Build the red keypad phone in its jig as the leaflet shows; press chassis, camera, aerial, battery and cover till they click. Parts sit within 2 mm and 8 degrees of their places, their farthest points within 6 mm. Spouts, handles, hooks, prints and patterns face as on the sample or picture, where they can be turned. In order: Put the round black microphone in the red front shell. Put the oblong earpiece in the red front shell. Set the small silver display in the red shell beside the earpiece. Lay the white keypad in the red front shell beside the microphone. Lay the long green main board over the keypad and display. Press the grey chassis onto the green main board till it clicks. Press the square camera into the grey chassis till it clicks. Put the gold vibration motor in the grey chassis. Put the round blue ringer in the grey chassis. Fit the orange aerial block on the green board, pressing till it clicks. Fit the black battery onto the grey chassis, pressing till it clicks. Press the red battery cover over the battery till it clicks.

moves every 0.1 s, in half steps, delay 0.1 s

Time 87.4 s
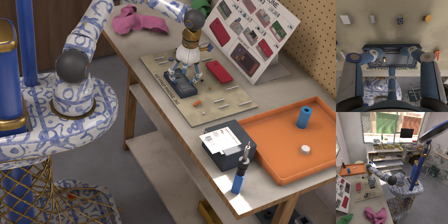C543 R549829648497600500494500400051t500468646i529513645m468518647e478765686

R500510500
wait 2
R500512500
R500514500
R500516500
R500518500
hold
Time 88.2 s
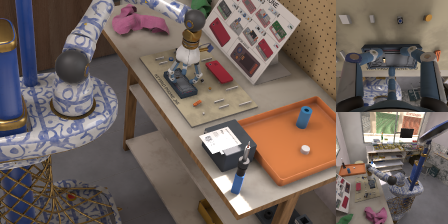C543 R549829648497600500494500400051t500468645i529512645m468518646e479765686

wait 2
R500512500
R500508500
R500504500
R499502502
R499500502
hold
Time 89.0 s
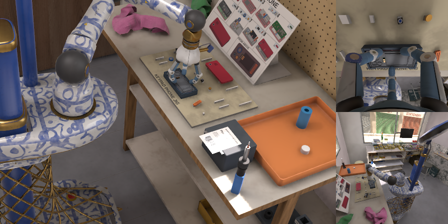C543 R549829648497600500494500400051t500468646i529513645m468518646e478765686

hold
Rm508495498
Rt500499500i498503500m505497499
Rt500493501i504506501m499500500
Rt500490501i508508502m496503500
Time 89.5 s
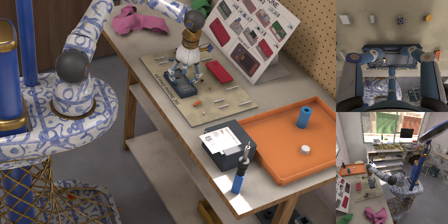C543 R549829648497600500494500400053t500466646i530514645m468519646e478765686

Rt500491501i508508501m494503500
Ri507505501m494503500
R501502498i506505501
Ri506504501m499500500
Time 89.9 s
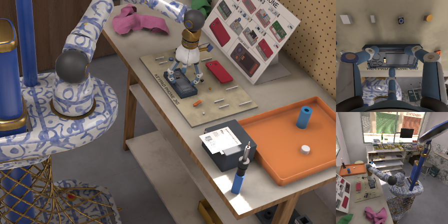C543 R549829649498600500495500400068t500458647i535520646m463521646e478765686

hold
R500494500i502501500
R500488500
R500482500i499499500
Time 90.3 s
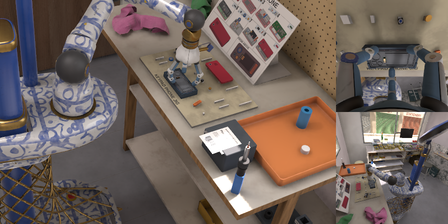C543 R549828648498600500494500400071t500458647i539523647m463521646e478765686

R498480499
R500480500i498499500
R501484498
R501490498
